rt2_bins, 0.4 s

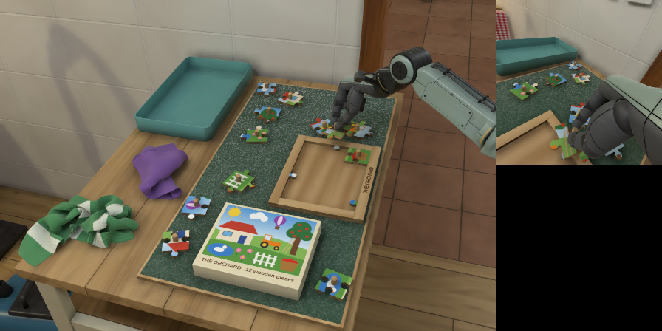R 592 38 909, 18 37 -91, 90 -43 0, 1, tips 20 40 148, 22 66 151, 8 54 76, -14 51 68. Camera -191 860 1674, 64 -44 -62, -60 -80 -6

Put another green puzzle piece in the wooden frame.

0 108 150 106 128 129 170 255 128 128 128 128 128 128 128 128 128 128 128 128
